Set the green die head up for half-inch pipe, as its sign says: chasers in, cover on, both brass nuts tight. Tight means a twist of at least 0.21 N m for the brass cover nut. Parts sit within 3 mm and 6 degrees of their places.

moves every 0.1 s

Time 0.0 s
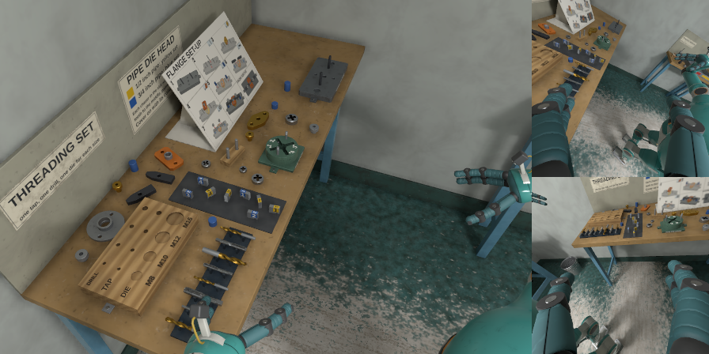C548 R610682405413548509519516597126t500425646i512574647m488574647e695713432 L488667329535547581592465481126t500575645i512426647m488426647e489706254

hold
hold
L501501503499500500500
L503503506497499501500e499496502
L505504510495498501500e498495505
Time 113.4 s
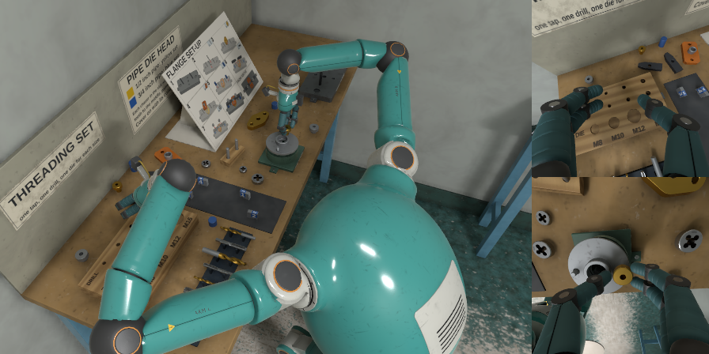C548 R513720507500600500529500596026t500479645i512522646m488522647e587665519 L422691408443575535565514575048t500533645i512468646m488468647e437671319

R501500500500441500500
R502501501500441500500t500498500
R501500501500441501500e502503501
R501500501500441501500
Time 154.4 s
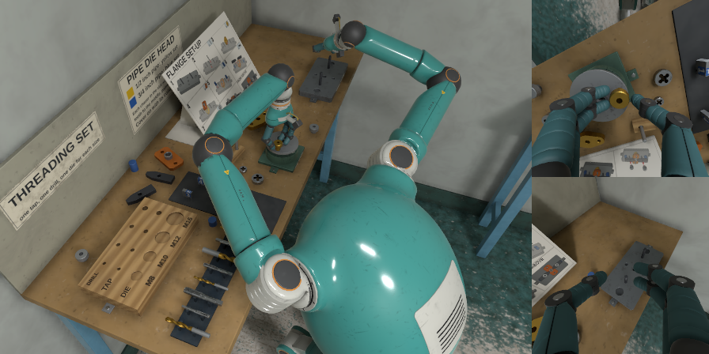C548 R548692576482564574597499525037t500473645i512526646m488526646e626679509 L507718487500600500433500426029t500524645i512478646m488477647e466670426

L501500500500445500500
L501499500500444500500
L501500500501444500500e503491497
L501500500501444500500
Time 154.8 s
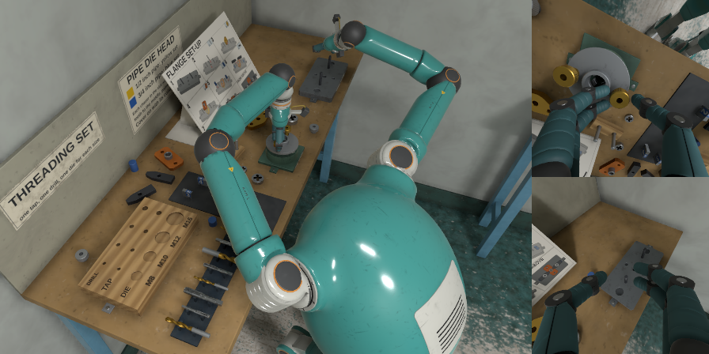C548 R548692576482564574597499525037t500473645i512526646m488526646e626679509 L507717488499600500510500400029t500524645i512478646m488477647e468665424

L501500500500444499500e504490497
L501500500500444499500
L500500501500445500500
L500500501500445500500e506490497
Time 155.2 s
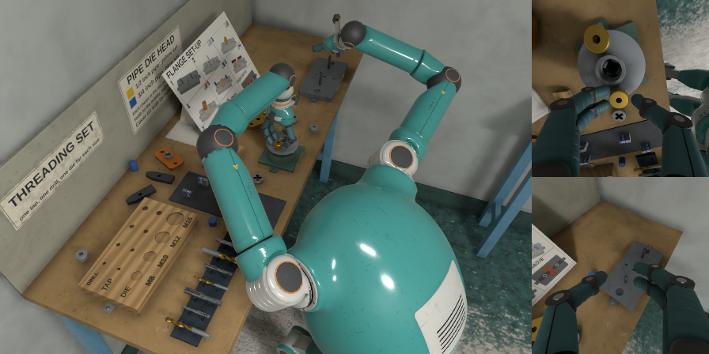C548 R548692576482564574597499525037t500473645i512526646m488526646e626679509 L508717488500600499580500441029t500524645i512478646m488477647e470662424

L500500501501444500500
L500499501501444500500e507488496
L500500501500444499500
L500499501500445499500
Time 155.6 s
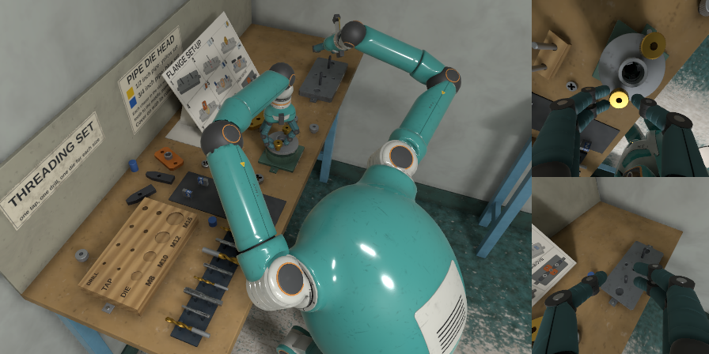C548 R548692576482564574597499525037t500473645i512526646m488526646e626679509 L508717488500600499598500520029t500524645i512478646m488477647e473657422

L500499501500447500500e508490497
L499500501500457500500
L499500501501469500500
L499500500500475500500e505494497
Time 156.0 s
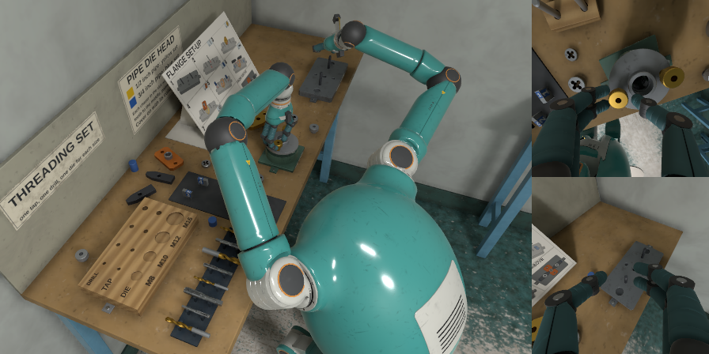C548 R548692576482564574597499525037t500473645i512526646m488526646e626679509 L507717488500600500570500571029t500524645i512478646m488477647e475654421

L500500500500476500500e511488496
L500500500500481500500e518483495
L499499500500490500500
hold
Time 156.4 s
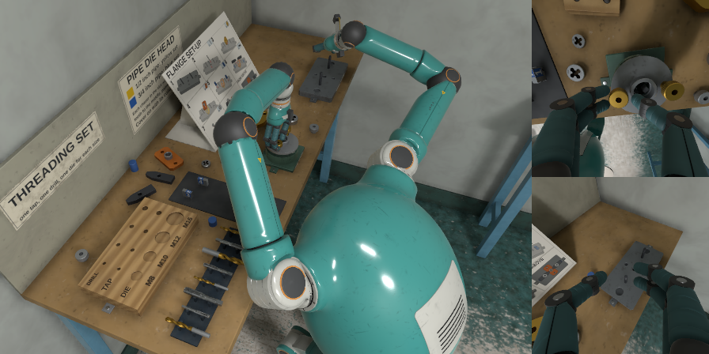C548 R549692576482564574597499525037t500473645i512526646m488526646e626679509 L508717488500600500552500585029t500524645i512478646m488477647e481649420

hold
L500500500
Lt500495500i500505500m500505500
L500500500500501500500
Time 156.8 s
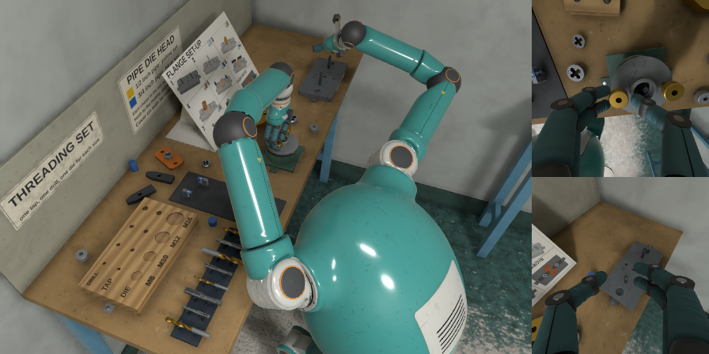C548 R549692576482564574597499525037t500473645i512526646m488526646e626679509 L507717488500600499553500585025t500522645i512479646m488479647e481649420

L500500500m500505500
L500500500500502500500t500495500i500504500m500500499
L501500500500506500500t500495498i500503499m500505498e495504501
L501500500500513500500t500490496i500507497m500509497
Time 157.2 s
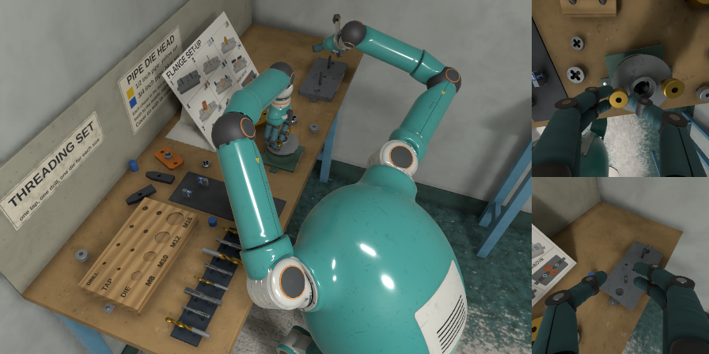C548 R548692576482564574597499525037t500473645i512526646m488526646e626679509 L508717488500600500558500581021t500519645i512482647m488480646e480649420

L501501500500525500500t500489496i500508497m500511497
L501501499500540500500t500491496m500509497e485515504
L501500499500551500500t500490496m500509497
L501500499500555500500t500489496i500509497m500510497
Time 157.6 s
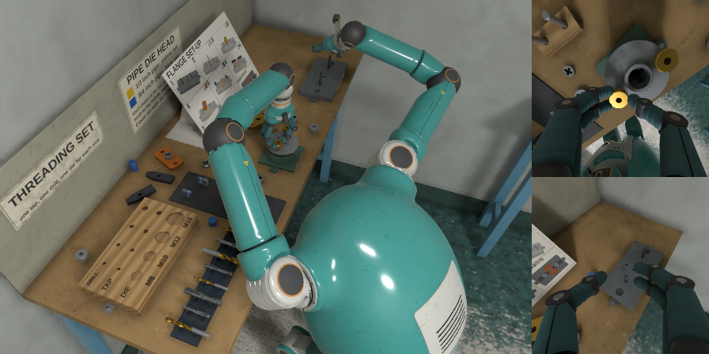C548 R548692576482564574597499525037t500473645i512526646m488526646e626679509 L508717488500600500595500531019t500518645i512483646m488482646e474655421

L501500499500555501500t500488496i500510497m500511497
L501500498500555501500e493510503
L500501499499556500500
L500501499499556500500t500488495e494510503
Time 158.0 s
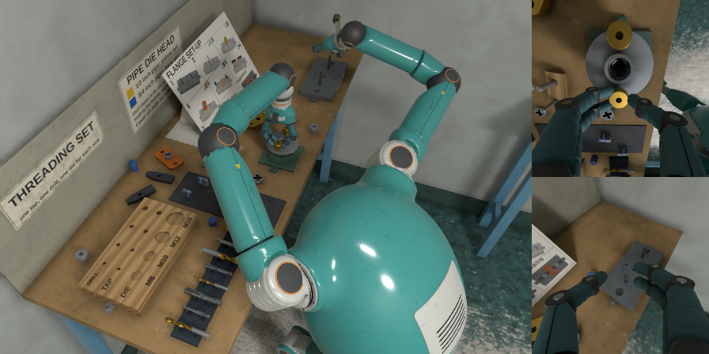C548 R549692576482564574597499525037t500473645i512526646m488526646e626679509 L508717488500600499587500451018t500518645i512483646m488482646e471660423

L500501499500555500500t500486494i500511496m500512496
L500501499500555500500
L499501499500556500500e495508502
L499501500500556500500
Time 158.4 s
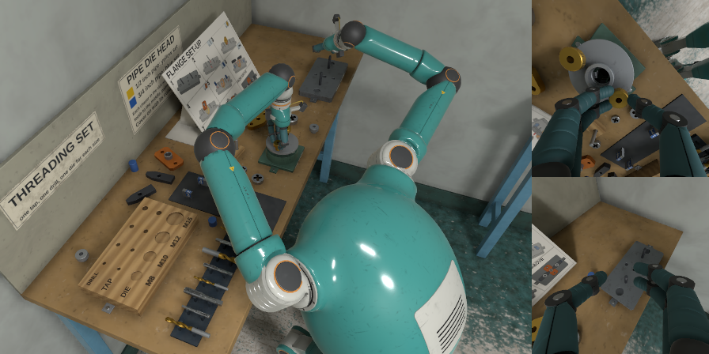C548 R548692576482564574597499525037t500473645i512526646m488526646e626679509 L507717487500600500522500402018t500518645i512483646m488482646e468664424

L499501500500555501500
L499501500499555501500e498509503
L500501501499556500500e499505501
L500501501500556500500
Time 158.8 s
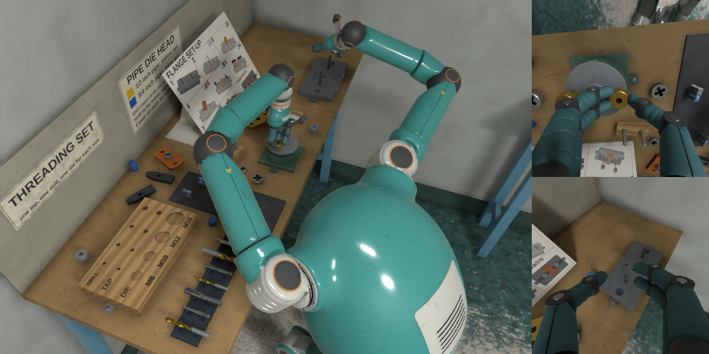C548 R548692576482564574597499525037t500473645i512526646m488526646e626679509 L507717487500600500443500418018t500518645i512484646m488482646e467667425

L500501501500555500500e498505501
L500501501500555500500
L500501502500556501500
L501501502500556501500e500508503
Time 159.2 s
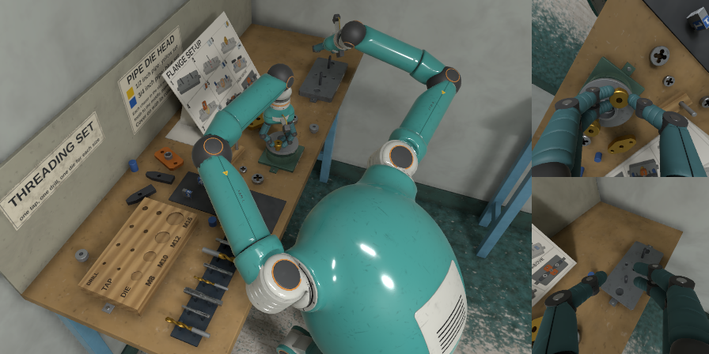C548 R548692576482564574597499525037t500473645i512526646m488526646e626679509 L507717488500600501401500487018t500518645i512484646m488483646e466671426

L501501502500555500500
L501501502500555500500e501505503
L502501502500556500500
L502501502500556501500
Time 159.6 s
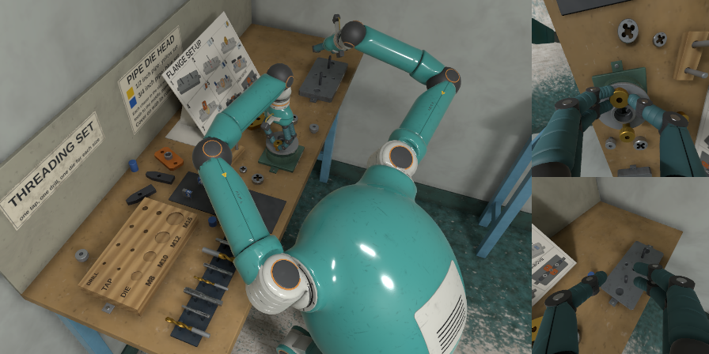C548 R548692576482564574597498525037t500473645i512526646m488526646e626679509 L506718488500600500424500564018t500518645i512484646m488483646e466673427

L502501502500556500500
L503501501500556500500e501504502
L503501501500555500500
L503501501500555501500
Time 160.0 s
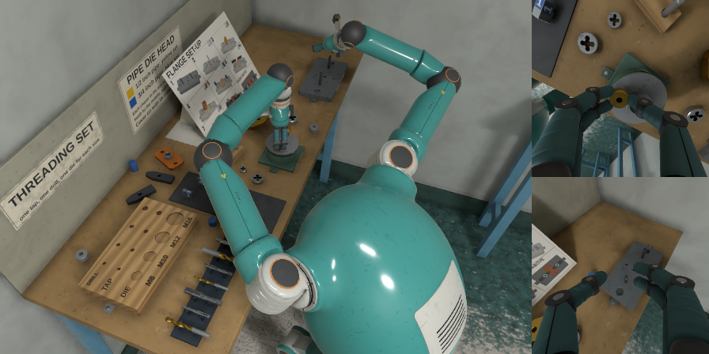C548 R548692576482564574597499525037t500473645i512526646m488526646e626679509 L507718488501600500496500600018t500518645i512483646m488483646e466676428

L503501501500545500500
L503501501500524500500
hold
hold
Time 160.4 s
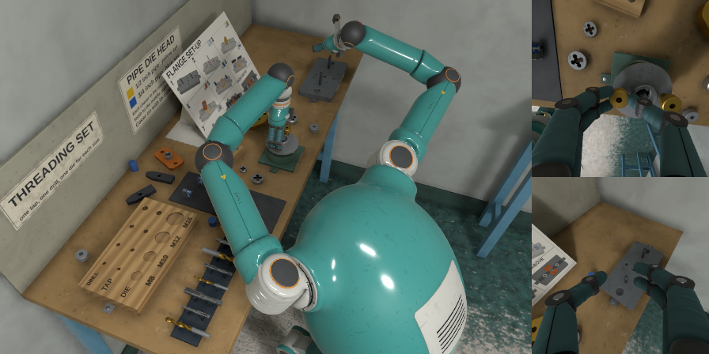C548 R548692576482564574597498525037t500473645i512526646m488526646e626679509 L507718488500600500527500596018t500518645i512483646m488483646e466678428

Lt500488496i500509497m500509497
L502501500500498500500t500495499i500503499m500503499
L502501500500491500500t500501500i500499500m500499500e500495498
L502501500500481499500t500502500i500498500m500498500
L502501500500465499500t500503500i500497500m500497500
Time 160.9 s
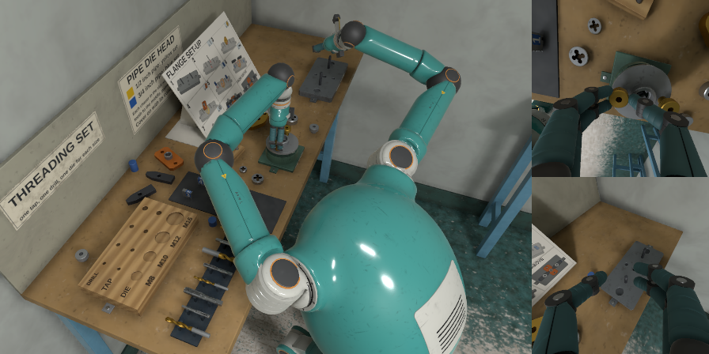C548 R548692576482564574597499525037t500473645i512526646m488526646e626679509 L507718488500600500514500599022t500520645i512481646m488481646e466677428

L500500500500451500500
L499499500500445500500t500502500e500493498
L499499500501444500500t500501500
L499500500501444500500i500499500
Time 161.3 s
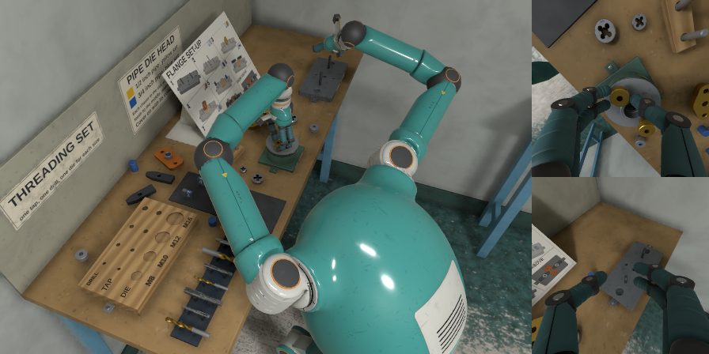C548 R549692576482564574597499525037t500473645i512526646m488526646e626679509 L507718488500600500440500580026t500522645i512479646m488478646e466675427

L499500499500445500500t500501500m500499500e500492497
L499500499500445499500i500498500
L500500499500444499500t500501500
L500501499500444500500t500501500e501494498
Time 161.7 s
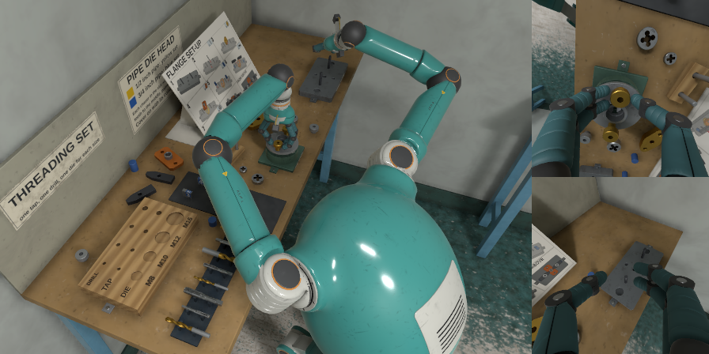C548 R548692576482564574597499525037t500473645i512526646m488526646e626679509 L507718488500600501400500510028t500523645i512478646m488478646e466672426

L500500499500444500500
L500499499500444500500e502490497
L500500499500444499500
L500499500500444499500
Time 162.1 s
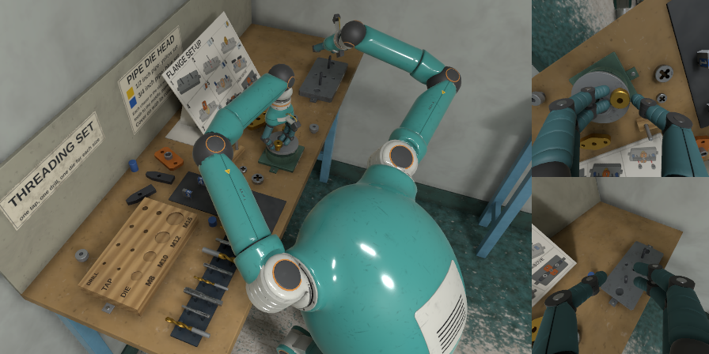C548 R548692576482564574597499525037t500473645i512526646m488526646e626679509 L507718488500600500426500432029t500524645i512477646m488478646e466668425

L501500500500445500500e503491496
L501500500500445500500
L501500500500444500500e505489497
L500500500500444500500
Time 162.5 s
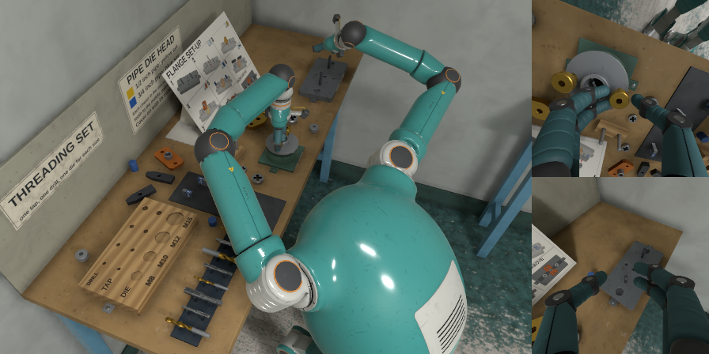C548 R549692576482564574597499525037t500473645i512526646m488526646e626679509 L507718488500600500500500400029t500524645i512477646m488478646e468665424

L500499500500444500500
L501500500501444499500e504490497
L501500501501444500500
L500500501500445500500
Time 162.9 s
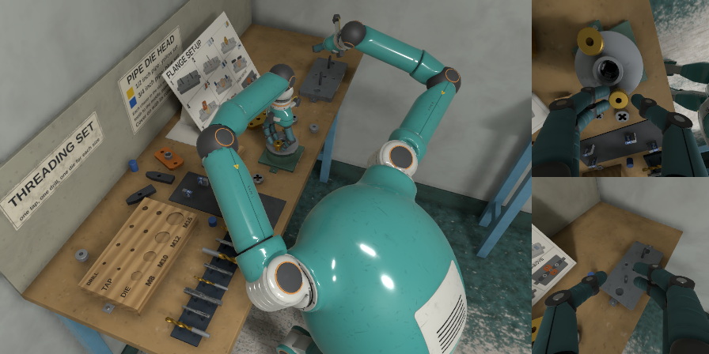C548 R548692576482564574597499525037t500473645i512526646m488526646e626679509 L508718488500600500575500434029t500524645i512477646m488478646e470660423

L500500501500445499500e507489497
L500500501500444500500
L500499501500444500500e503496499
L501500501501445500500
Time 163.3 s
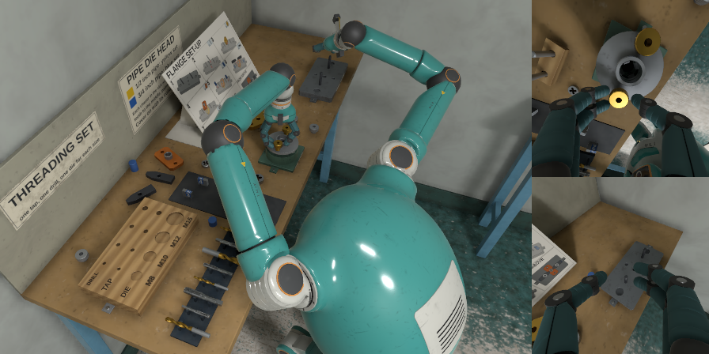C548 R549692576482564574597499525037t500473645i512526646m488526646e626679509 L508718488500600499599500511029t500524645i512477646m488478646e473657422

L499500501501447500500
L499500500500457500500
L500500500500469499500
L500500501500476500500e508491497
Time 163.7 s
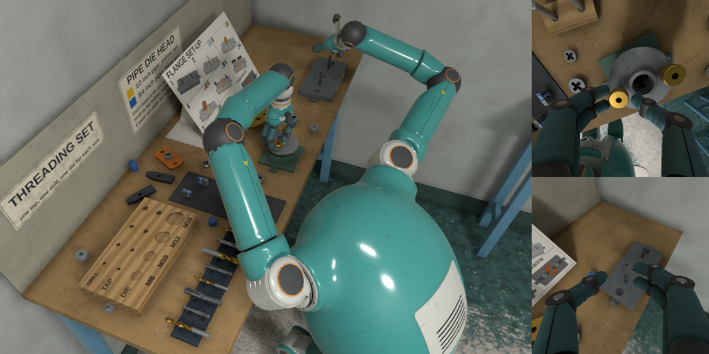C548 R548692576482564574597499525037t500473645i512526646m488526646e626679509 L508718488500600500573500568029t500524645i512477646m488478646e474655422

L499500500500477500500e516483495
L499499500500480500500e523478493
L499498500500489500500
L500499501
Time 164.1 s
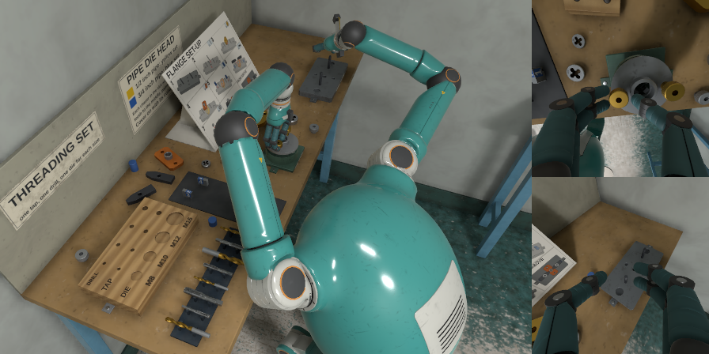C548 R549692576482564574597499525037t500473645i512526646m488526646e626679509 L508717488500600500552500586029t500524645i512477646m488478646e481648419

hold
hold
Lt500496500i500504500m500505500
L500500500500501500500
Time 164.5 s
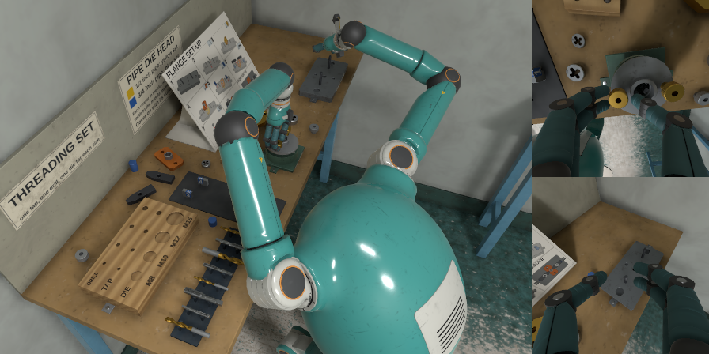C548 R548692576482564574597499525037t500473645i512526646m488526646e626679509 L508718488500600499552500586028t500523645i512478646m488478646e481648420

L500500500500502500500t500496500i500504500
L500500500500504500500t500496500i500504500m500499500
L501500500500510500500t500496500i500504500e492506501
L501500500500519500500t500498499i500501500m500504499e486512503
